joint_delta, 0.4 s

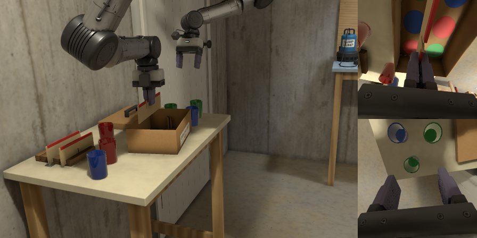R joints -2 62 -40 125 55 -64 -45, 270 -274 214, 0 31 -95, 100 2 0, 65. L joints 32 22 -88 106 33 -89 8, 273 31 144, 0 5 -100, -98 -21 0, 2. Torso joints 631. Base. Camera -323 1009 426, 43 -85 -29, -90 -44 -5

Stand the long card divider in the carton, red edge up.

L479472488500475482534498 B500500500
